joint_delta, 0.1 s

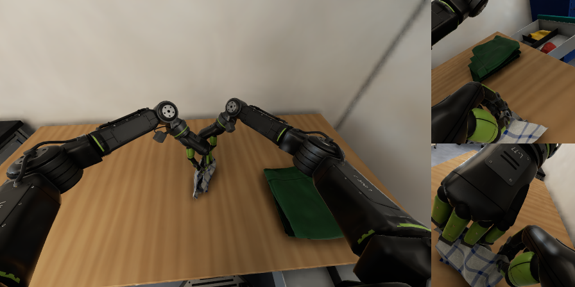R joints 69 15 -71 54 102 -71 -45, 548 -16 901, -24 5 -97, 20 98 0, 0, tips 16 47 121, 21 59 126, 5 56 125, -12 52 122, -28 53 109. L joints 75 22 -81 74 113 -76 -50, 452 17 935, -25 5 -97, 20 98 0, 0, tips 16 -47 121, 23 -59 125, 4 -56 124, -13 -53 122, -28 -55 109. Torso joints 448. Base. Head -6 46. Camera 105 -8 1418, 69 -7 -72, -10 -100 0

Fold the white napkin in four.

R493520499530493510498500t503520490i499482493m500493496r500500500l500500500 L502503483524491534511501t503481490i497517493m501506498r500500500l500500500 E501500
